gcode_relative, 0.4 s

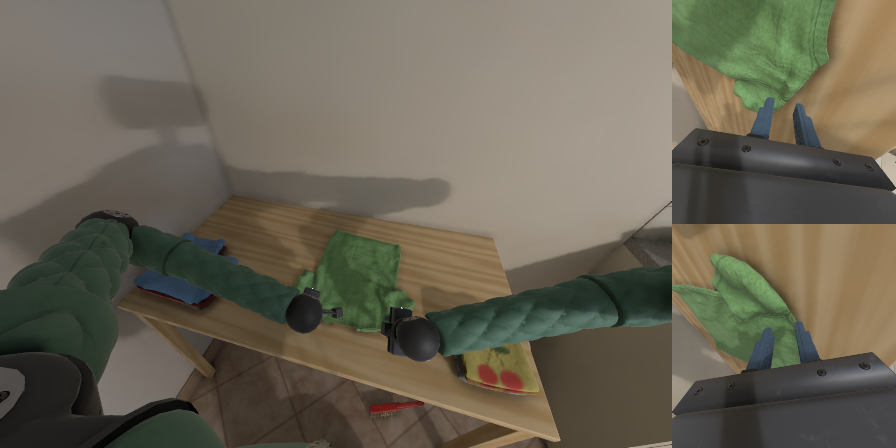R 501 -48 859, 49 22 -85, -86 -8 -51, 30. L 504 206 858, 52 20 -83, -85 10 -51, 28. Base. Camera 144 22 1554, 73 19 -66, 25 -97 0

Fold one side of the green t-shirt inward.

T1 G91 G1 X-5.1 Y-1.6 Z27.0 A-2.3 B1.1 C3.1 S30.1
T2 G91 G1 X-9.6 Y-1.9 Z23.0 A-2.7 B1.5 C4.1 S33.9
